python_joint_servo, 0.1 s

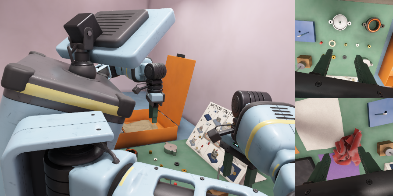R joints 109 49 -75 112 95 -104 64, 441 -227 291, 0 -1 -100, -1 100 -1, 60. L joints 127 52 -93 124 105 -93 63, 386 212 304, 0 0 -100, 16 99 0, 49. Torso joints 461. Base. Camera 31 -568 642, 37 89 -28, 93 -37 5
right.servo_j([1.904, 0.848, -1.314, 1.963, 1.662, -1.813, 1.114])
right.gripper.move(0.060)
left.servo_j([2.221, 0.900, -1.624, 2.157, 1.833, -1.624, 1.098])
left.gripper.move(0.049)
torso.move(0.461)
base.move(0.000, 0.000, 0.000)

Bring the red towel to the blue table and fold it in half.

right.servo_j([1.901, 0.848, -1.315, 1.964, 1.659, -1.810, 1.106])
